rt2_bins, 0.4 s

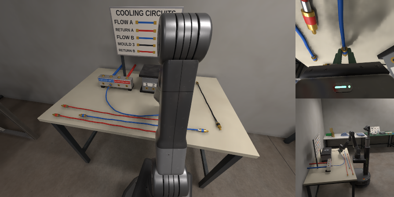R 474 -23 34, 22 -44 -87, 90 44 0, 18. Base. Camera -88 27 571, 73 24 -64, 32 -95 0

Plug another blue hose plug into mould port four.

0 137 141 159 127 128 184 255 128 128 128
